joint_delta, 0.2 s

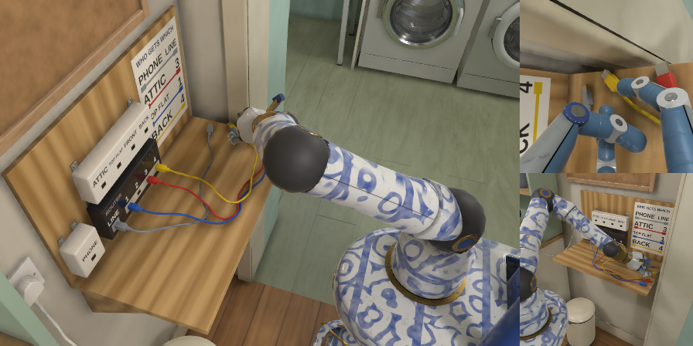R joints -31 56 -66 123 151 30 76, 568 -271 45, 62 -54 -57, -44 37 -82, 31, tips 0 28 103, 18 10 146, -18 10 146. Torso joints 511. Base. Camera 223 568 827, 22 -65 -73, -95 -33 0

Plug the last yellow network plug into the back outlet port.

R513506508487495501500499t500500500i500500500m500500500
